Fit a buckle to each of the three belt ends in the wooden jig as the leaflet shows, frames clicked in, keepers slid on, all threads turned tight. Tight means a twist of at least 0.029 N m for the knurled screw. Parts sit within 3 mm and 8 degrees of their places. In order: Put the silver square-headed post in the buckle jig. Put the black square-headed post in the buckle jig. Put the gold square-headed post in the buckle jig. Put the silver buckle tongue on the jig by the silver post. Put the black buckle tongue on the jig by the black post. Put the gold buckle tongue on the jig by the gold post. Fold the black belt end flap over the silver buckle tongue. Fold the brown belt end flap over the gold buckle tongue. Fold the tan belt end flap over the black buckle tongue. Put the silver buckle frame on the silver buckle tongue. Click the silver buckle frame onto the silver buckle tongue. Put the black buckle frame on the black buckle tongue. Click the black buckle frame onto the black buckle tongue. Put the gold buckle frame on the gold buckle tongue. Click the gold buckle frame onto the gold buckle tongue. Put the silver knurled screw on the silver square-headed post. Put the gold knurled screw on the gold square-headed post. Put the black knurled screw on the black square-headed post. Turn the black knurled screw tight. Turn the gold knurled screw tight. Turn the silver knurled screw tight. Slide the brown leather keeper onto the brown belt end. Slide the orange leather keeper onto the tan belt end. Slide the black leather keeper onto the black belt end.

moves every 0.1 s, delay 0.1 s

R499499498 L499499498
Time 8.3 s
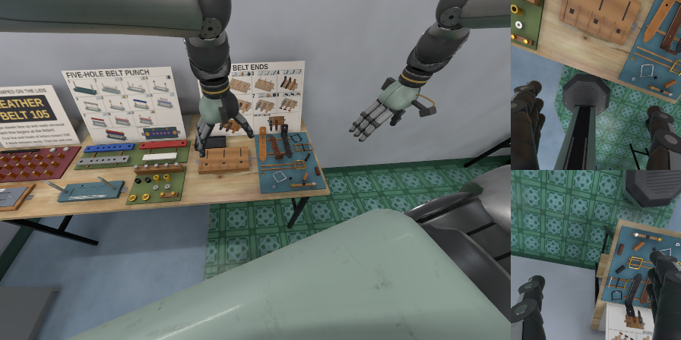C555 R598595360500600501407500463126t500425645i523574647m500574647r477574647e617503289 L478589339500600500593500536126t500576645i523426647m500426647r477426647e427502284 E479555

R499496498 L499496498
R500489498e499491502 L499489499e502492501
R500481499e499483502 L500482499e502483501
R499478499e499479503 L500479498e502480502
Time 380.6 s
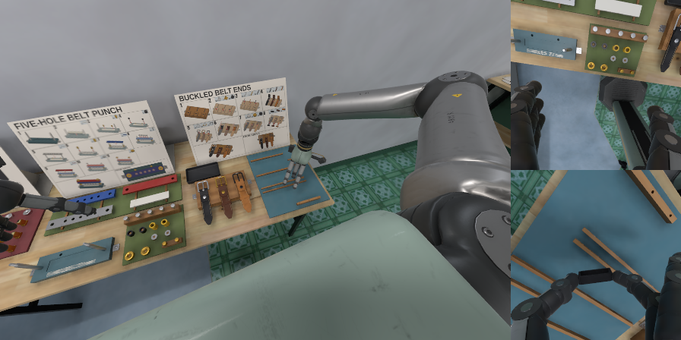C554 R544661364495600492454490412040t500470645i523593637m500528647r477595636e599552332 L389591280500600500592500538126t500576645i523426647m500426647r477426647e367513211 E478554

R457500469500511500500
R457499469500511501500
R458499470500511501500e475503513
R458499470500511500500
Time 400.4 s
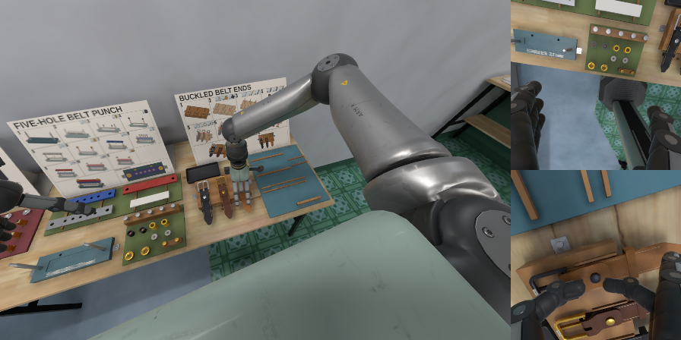C554 R484665348501600494512494401018t500480629i523589640m500516631r477589639e543549345 L389591280500600500592500538126t500576645i523426647m500426647r477426647e367513210 E478554

R492496526500493500500r500509494
R491498533501491500500i500508493r500506495
R491500531501491500500i500506495r500503497
R492501527501492500500r500502498e485512498
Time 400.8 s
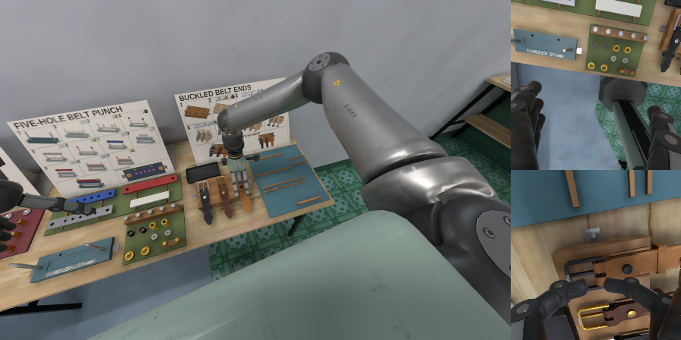C554 R480664360501600495523495403017t500482629i523600632m500516631r477600631e538548344 L389591280500600500592500538126t500576645i523426647m500426647r477426647e367513210 E478554

R495504519500495500500r500503498
R498507512500497500500r500502498
R500504506r500503497
R501501501
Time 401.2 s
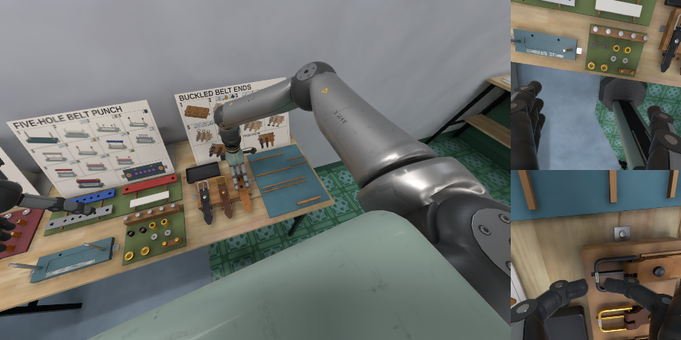C554 R478666367502600495530494405016t500482629i523603629m500516631r477600631e533552343 L389590280500600500592500538126t500576645i523426647m500426647r477426647e367513210 E478554

hold
hold
R501502499500499501500
R501505499
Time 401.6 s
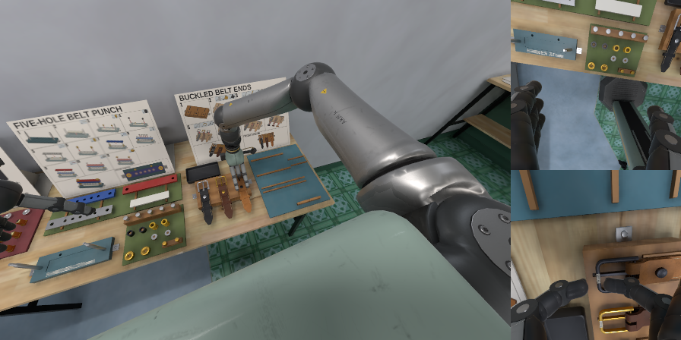C554 R478666368502600495530495405016t500482629i523603629m500516631r477602629e532552343 L389590280500600500592500538126t500576645i523426647m500426647r477426647e367513210 E478554

R501506499
R500505499
R501504500
hold
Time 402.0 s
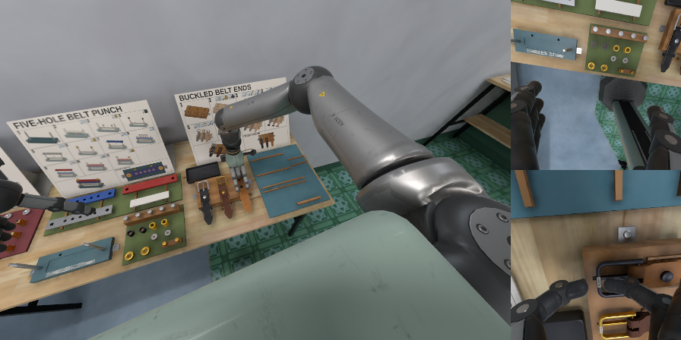C554 R477669368501600495531495405016t500482629i523603629m500516631r477602629e532554343 L389590280500600500592500538126t500576645i523426647m500426647r477426647e367513210 E478554

R501500500
R501500501
R500500502
R500499502
